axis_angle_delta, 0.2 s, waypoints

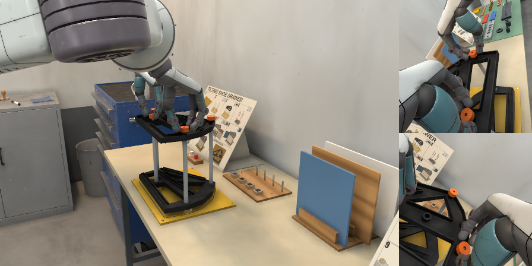R 680 -108 281, 0 -1 -100, 100 7 0, 25, tips 20 36 152, 34 81 154, 8 81 154. L 645 76 281, -1 0 -100, -58 81 1, 26, tips 22 -35 153, 34 -81 154, 9 -82 154. Base. Camera 330 -981 547, 40 87 -30, 91 -42 -1

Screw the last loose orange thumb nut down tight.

right position: 0.0 0.0 0.0; rotation: 0.04 0.00 1.00 19.5; gripper: 2.6; thumb: 0.0 -0.1 0.0; index: 0.0 0.1 0.0; middle: 0.1 0.1 0.0
left position: -0.1 0.0 0.0; rotation: 0.02 -0.02 1.00 19.5; gripper: 2.7; thumb: -0.1 0.1 0.0; index: 0.0 0.0 0.0; middle: 0.0 0.0 0.0
base: 0.0 0.0 0.0
